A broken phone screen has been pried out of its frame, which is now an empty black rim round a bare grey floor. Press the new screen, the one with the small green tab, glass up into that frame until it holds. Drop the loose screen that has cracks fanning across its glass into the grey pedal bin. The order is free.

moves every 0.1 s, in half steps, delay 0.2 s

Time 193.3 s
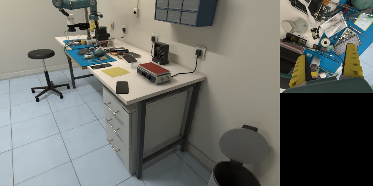C529 R401569672500600500477500403092e326514675

hold
B501500501
B504500504
B508500508
B513500513
B517500517
B521500521
B525500525
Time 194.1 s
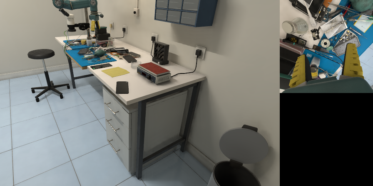C529 R403569671500600499479500402092e328514673

B530499529
B534497533
B538497536
B542496540
B546493543
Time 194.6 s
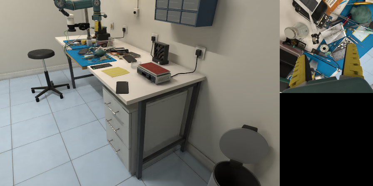C529 R412569666500600499491499400092e338514657

B549491546
B552490549
B556487552
B559483555
B561480557
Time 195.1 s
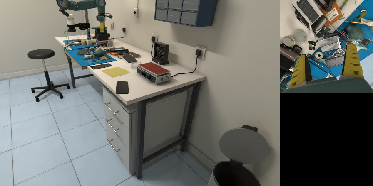C529 R423569658501600499506499400092e350514639

B562477559
B563474561
B564470563
B564465564
B563462565
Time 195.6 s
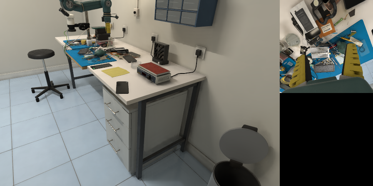C529 R438569643501600499529499404092e374514604

B562459566
B560456567
B557453567
B554451567
B551450567
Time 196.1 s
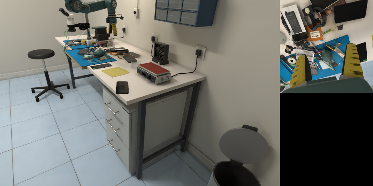C529 R449569626501600500550499413092e392514577

B547448567
B542447566
B538448564
B534449563
B530450562
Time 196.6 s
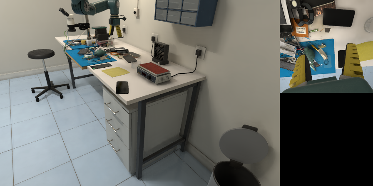C529 R456569607501600500570499428092e413514545

B526451560
B522453558
B518456556
B515459553
B512462550
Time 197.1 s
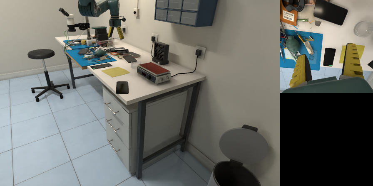C529 R459569589501600500584499446092e431514520

B510465548
B508468545
B506472541
B504475538
B503478534
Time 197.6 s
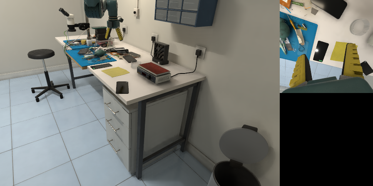C529 R457569576501600500593499463092e443514502

B502481530
B501484526
B501486523
B501489519
B500492515
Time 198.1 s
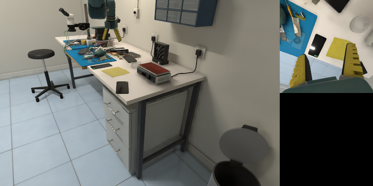C529 R454569567501600500597499475092e450514492

B500494510
B500496506
hold
hold
hold
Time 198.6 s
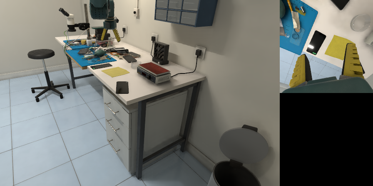C529 R453569564501600500598499479092e452514489

hold
hold
R500506500
R500518500e500518500
R500534500e500536500
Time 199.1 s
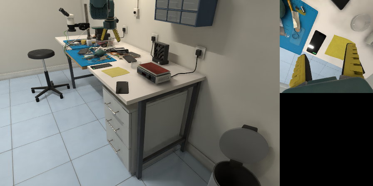C529 R453569564500600500598500479092e452514489

R500546500e500544500
R500552500e500542500
R500546500e500542500
R500542500e500542500
R500540500e500542500
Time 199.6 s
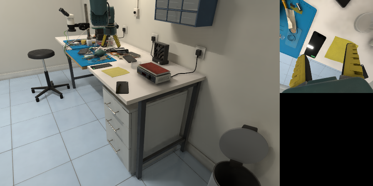C529 R453582564501600500598500479092e452525489

R500542500e500542500
R500542500e500542500
R500538500e500542500
R500528500e500540500
R500514500e500524500
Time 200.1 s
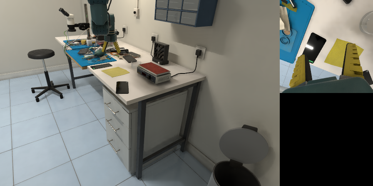C529 R453593564500600500598500479092e452536489

hold
R500500500
hold
hold
R494502499505506496491
R485504499510512494500
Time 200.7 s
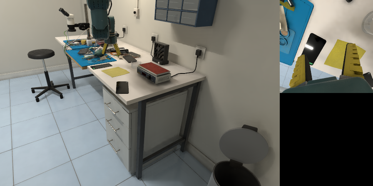C529 R453594564500600500598500479092e452539489

R478506495515518490500
R472508496518522487500
R468508496521524486500
R468508496524524486500
R471508495522524485500
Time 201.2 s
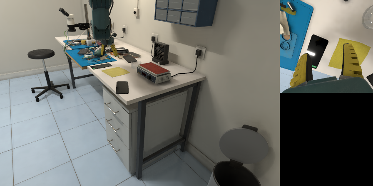C529 R449595564509599510594495467083e454539484

R471508495521524486500
R468508496523526487500
R469508494523526487500
R468508496521524486500
R468508496521524486500
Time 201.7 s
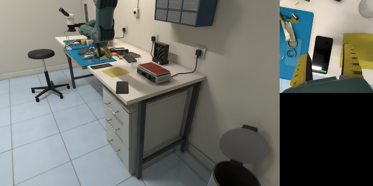C529 R440597562526593526583492445083e458540481

R469508494522526485500
R471506495521526486500
R470506497521524486500
R472506496520522488500
R480504496515516490500
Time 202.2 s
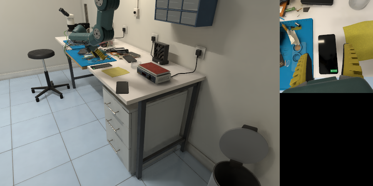C529 R432599561546582536567495426083e455541487

R486502497510512494500
hold
hold
R500500500
R499500502500500500500
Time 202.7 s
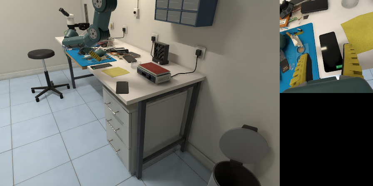C529 R427600560557573538556500417083e449542491

hold
R500502500500500500490
R505516498
R512532499
R518546501
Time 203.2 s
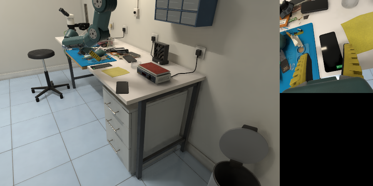C529 R427601560557573538556500417078e449542491

R519552499
R513544498
R505532498499500502500
R500522500
R499514502
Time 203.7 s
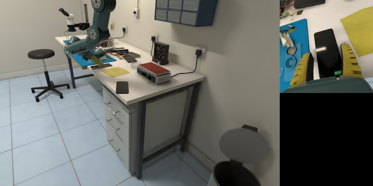C529 R430611560557573538556500417074e448543492

hold
hold
R500504500500500500490
R500504500500500500490
R500504500500500500490
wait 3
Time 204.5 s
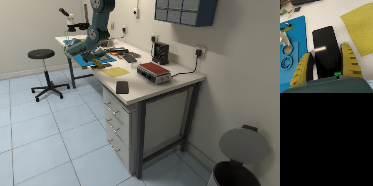C529 R430614560557573538556500417074e447543492

R500504500500500500490
hold
hold
hold
R498506492
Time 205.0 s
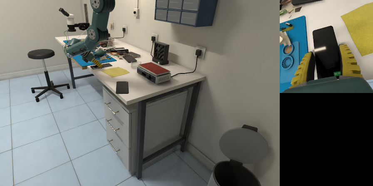C529 R430614561557573538555500417066e447543492

R488506480500500500497
R478506470500500500500
R472506464501500498500
R472506467
R471506466499500497500
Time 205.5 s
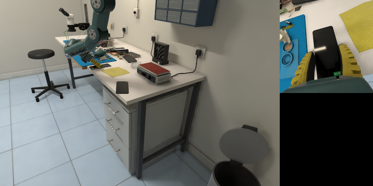C529 R427614558557573539556500417065e447543492

R474506468499500497500
R479506472
R488506480
R497506489498500499500
hold
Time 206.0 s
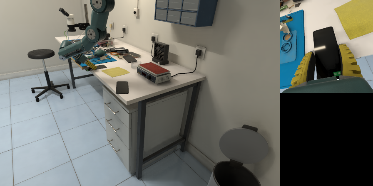C529 R420614550558571540556500417064e444543492

hold
R502502496500500500514
R500498496
R490498490498502499500
R476498489
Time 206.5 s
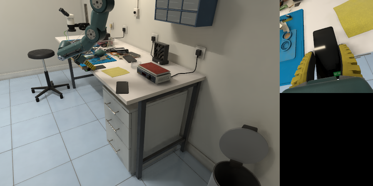C529 R419614549559570540556501417065e444543492

R473502487
R478506486
R487512491
R490512497
R496508498
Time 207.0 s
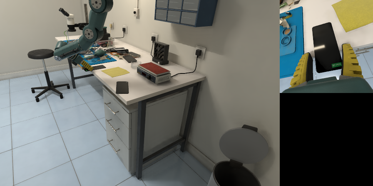C529 R415614546559570539555500417078e440543493

hold
hold
R502500501500502500475
hold
hold
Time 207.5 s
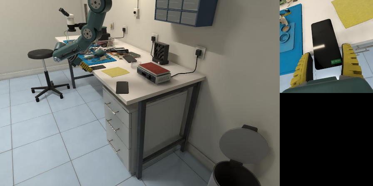C529 R414616545559570539555500417078e439543493

hold
hold
hold
R500480500
R501456503499498502500
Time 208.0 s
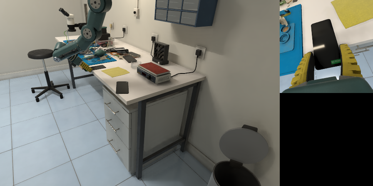C529 R414616546560570539555500416069e438543493

R505434516500490500500
R510424535501482498500
R517428552501474498500
R520440563501468498500
R522454569503464499500
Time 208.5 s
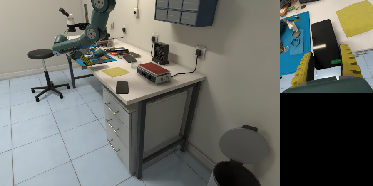C529 R415603549556571542561500420069e445542492

R519466570503462499500
R522478569503462499500
R520486568503462499500
R520492568503462499500
R519498570502464501500
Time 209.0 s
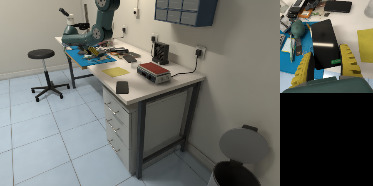C529 R420592567540571557582499443069e454541488

R520502568502464501500
R518502567502462501500
R518502567502462501500
R520502568502464501500
R519500565502464501500
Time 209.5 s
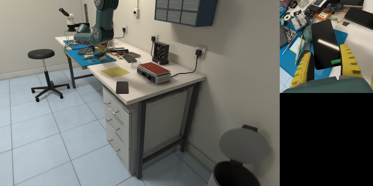C529 R426591585519572567596500473069e456541485

R518500560502468501500
R514500546503476499500
R508500532503482499500
R503500515
R502500505
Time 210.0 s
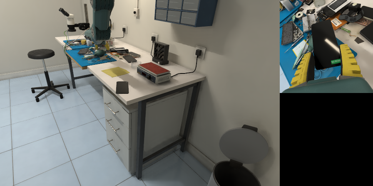C529 R431592601497571570600500504068e451541490

hold
hold
B500504500
B500514500
B500529500
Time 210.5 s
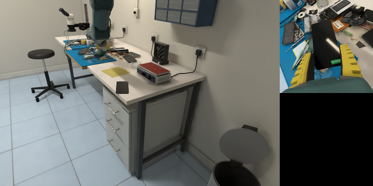C529 R431592603495571571600500507068e451540490

B500543500
B501553499
B501558499
B500559500
B500556500
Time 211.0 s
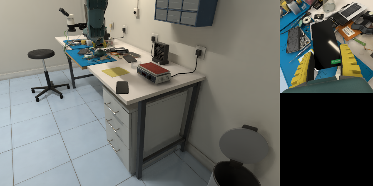C529 R420592619495571571600500507068e442541504

B501548500
R503500499 B500536499
B500522500
hold
hold
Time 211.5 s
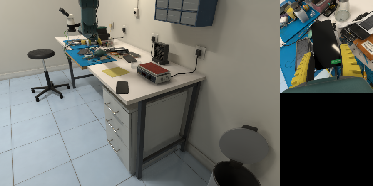C529 R405592641496571570600500506068e426540527

hold
hold
hold
hold
R482506499
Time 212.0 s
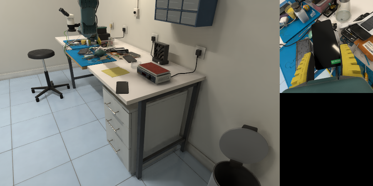C529 R405592641495571571600500507068e425540529

R460514499
R437522498
R422528497
R414532494499498502500
R414534494
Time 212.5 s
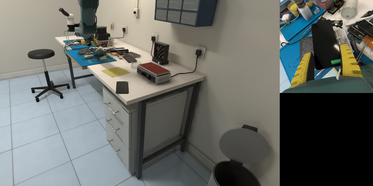C529 R393596641496571571600500506068e423541532

R422536497
R434538496
R459540496
R483540498
R498530499
